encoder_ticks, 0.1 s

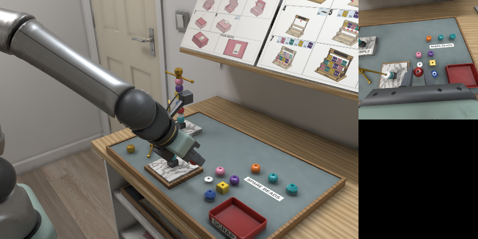R joints 39 5 -11 119 52 40 -86, 438 -299 110, 64 0 -77, -1 -100 0, 26. Torso joints 376. Camera 30 -779 525, 54 71 -44, 78 -62 -4
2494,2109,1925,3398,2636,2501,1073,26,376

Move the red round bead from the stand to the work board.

2509,2154,1934,3433,2727,2461,962,0,376
